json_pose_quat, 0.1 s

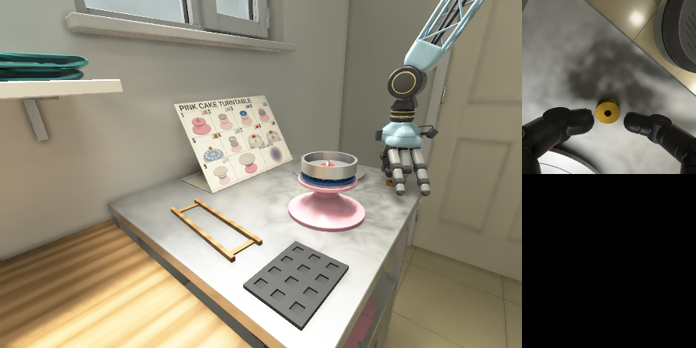R 592 -277 22, -1 1 -100, -70 71 2, 31, tips 0 -28 158, 30 124 157, 0 26 160, -30 125 157. Base. Camera 311 463 315, 73 -58 -35, -63 -77 -4
{"arm": {"position": [0.592, -0.277, 0.022], "rotation": [0.004, 0.378, -0.926, -0.008], "gripper": 0.031, "thumb": [0.000, -0.028, 0.158], "index": [0.030, 0.124, 0.157], "middle": [0.000, 0.026, 0.160], "ring": [-0.030, 0.125, 0.157]}, "base": [0.000, 0.000, 0.000]}

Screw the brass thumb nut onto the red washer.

{"arm": {"position": [0.592, -0.277, 0.011], "rotation": [0.003, 0.378, -0.926, -0.007], "index": [0.030, 0.125, 0.157], "ring": [-0.030, 0.124, 0.157]}}
